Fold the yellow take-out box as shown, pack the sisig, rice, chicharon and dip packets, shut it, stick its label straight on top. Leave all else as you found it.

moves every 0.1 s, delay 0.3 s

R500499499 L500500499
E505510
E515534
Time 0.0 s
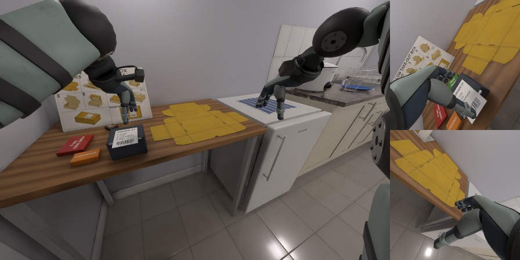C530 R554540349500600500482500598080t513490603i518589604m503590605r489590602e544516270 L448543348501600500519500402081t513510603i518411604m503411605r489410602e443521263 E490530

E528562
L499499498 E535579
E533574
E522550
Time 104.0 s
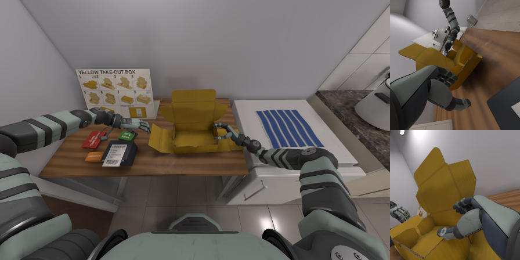C552 R525643358401514493490474596058t516506605i517576606m504577605r492580602e594600297 L430643354525595517404527489053t512493604i517428606m503428605r489428602e389571284 E500552

Rt496497499 L528481501501501493500m500498501e499504499
L529483502501501491500e500509502
L529488502502501490500
L530493502502501490500
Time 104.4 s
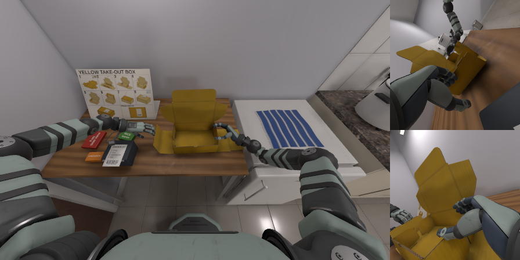C552 R525643358401513493490474596059t516505605i517577606m504577605r492580602e594600297 L437644355531593518406534490053t512494604i517428606m503429605r489427602e389572285 E500552

L531497501501502490500
L530502501501502490500m500501500
L528506501502501491500i501499500
L524510501502501492500
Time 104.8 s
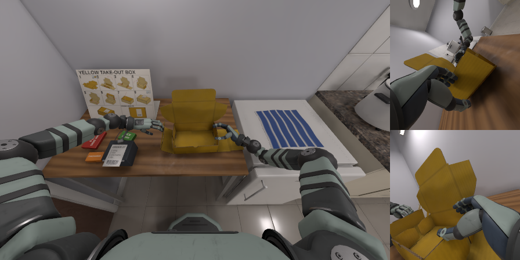C552 R525643358401513493490474596059t517505605i517577606m504577605r492581602e594601297 L450638356545587520412547493054t512494604i517428606m503427606r489427602e389576286 E500552

L521514501501501493500m500500499
L517517501501501493500
L513518500501501495500t500498500i500501500m500502500r500502500
L512513500499499505500t500496500i500504500m500504500r500504500
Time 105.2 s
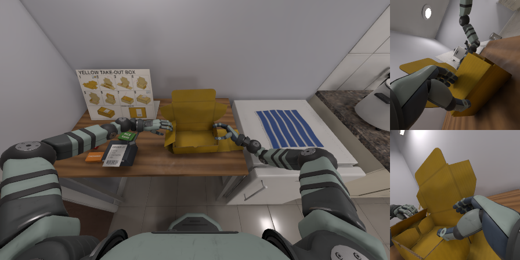C552 R525643358401513493490474596059t517505605i517577606m504577605r492581602e593601297 L462640357557580520419559496054t512494604i517428605m503427606r489427602e393584289 E500552

L512506500498497516500i500502500m500501500r500505500
L510504499497497522500t500493500i500503500m500501500r500503500
L508505499496497524500t500492500i500504500m500502500r500502500
L507507499497497521500m500504500r500503500
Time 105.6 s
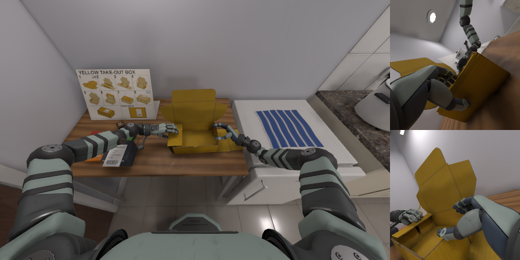C552 R525643358401513493490474596059t517505605i517577606m504577605r492580602e594600296 L469647357557579520420559495050t512492604i518428605m503430605r489430602e398586293 E500552

L507509499498498516500t501495500i500505500m500505500
L505508499498498512500i500505500e512492508
L504506500498498511500t502495499i500506500m500505499r500503500
L503505499498499510500t501494499r500503500
